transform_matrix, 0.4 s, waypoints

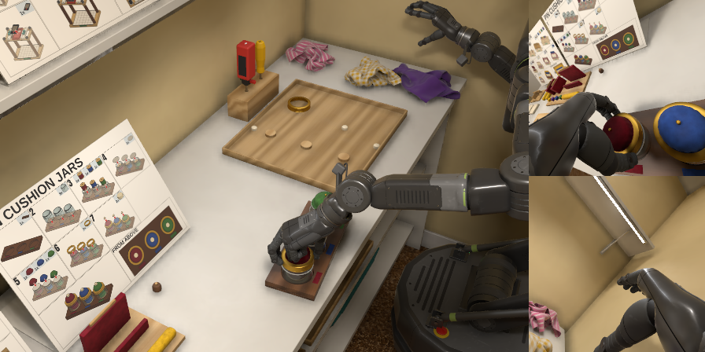R 410 -322 182, 89 -22 -41, 43 9 90, 96, tips 15 -12 123, 21 106 124, 4 106 125, -13 107 122, -28 104 102. L 385 640 69, 2 0 -100, -88 -47 -2, 62, tips 21 -8 124, 23 -85 125, 5 -84 124, -10 -43 56, -22 -42 51. Base. Camera 43 1491 1025, 34 -70 -63, -90 -44 0
right matrix: 0.162 0.434 0.886 0.410 0.971 0.090 -0.222 -0.322 -0.176 0.896 -0.407 0.182; gripper: 0.096; thumb: 0.015 -0.012 0.123; index: 0.021 0.106 0.124; middle: 0.004 0.106 0.125; ring: -0.013 0.107 0.122; little: -0.028 0.104 0.102
left matrix: 0.475 -0.880 0.020 0.385 -0.880 -0.475 0.001 0.640 0.008 -0.018 -1.000 0.069; gripper: 0.062; thumb: 0.021 -0.008 0.124; index: 0.023 -0.085 0.125; middle: 0.005 -0.084 0.124; ring: -0.010 -0.043 0.056; little: -0.022 -0.042 0.051
base: 0.000 0.000 0.000

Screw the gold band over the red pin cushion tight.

right matrix: 0.162 0.436 0.886 0.411 0.971 0.090 -0.221 -0.320 -0.176 0.896 -0.408 0.183
left matrix: 0.461 -0.887 0.002 0.383 -0.887 -0.462 -0.003 0.639 0.003 -0.001 -1.000 0.063; gripper: 0.065; thumb: 0.021 -0.006 0.124; index: 0.023 -0.086 0.125; middle: 0.005 -0.085 0.124; ring: -0.010 -0.043 0.055
